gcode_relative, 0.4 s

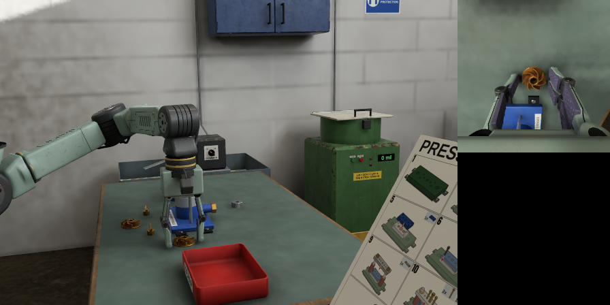R 669 -167 20, 0 0 -100, -100 -3 0, 55. Base. Camera 582 -1113 370, 19 96 -18, 98 -20 -3

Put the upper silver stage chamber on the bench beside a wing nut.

G91 G1 X0.0 Y0.0 Z0.0 A0.0 B0.0 C0.0 S62.3
